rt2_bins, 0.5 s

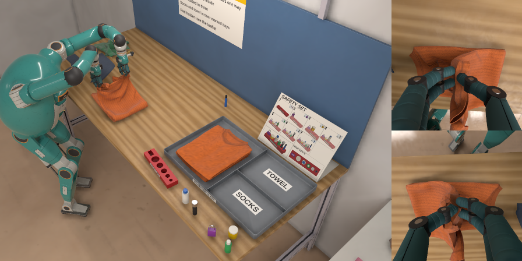R 350 91 183, -2 2 -100, -72 69 2, 0, tips 0 -6 143, 12 7 145, -12 8 145. L 480 228 180, 0 1 -100, 73 -69 -1, 1, tips 0 8 143, 12 -10 145, -12 -10 145. Base. Camera 1134 -1667 1488, -8 73 -68, 99 10 -1

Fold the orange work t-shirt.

0 128 128 128 128 128 128 255 128 128 128 128 128 128 128 128 128 128 128 128 128 128 128 255 128 128 128 128 128 128 128 128 128 97 158 128
